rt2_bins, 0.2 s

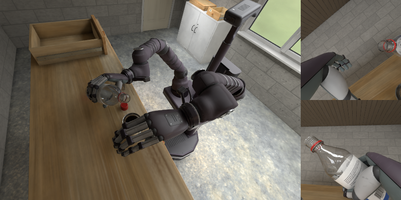R 762 145 531, 70 58 -41, 62 -22 75, 29, tips 16 22 138, 21 67 139, 4 64 139, -13 70 135, -28 83 120. L 710 355 591, 64 -4 -77, -77 5 -64, 103, tips 15 17 140, 21 -101 141, 4 -101 141, -13 -101 136, -28 -104 121. Camera 770 497 973, -34 -52 -79, -90 43 10

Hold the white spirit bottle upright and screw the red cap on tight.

0 129 126 122 109 121 129 225 128 128 128 128 128 128 128 128 128 128 128 128 128 128 128 128 128 128 128 128 128 24 128 128 128 128 128 128 128 128 128 128 128 128 128 128 128
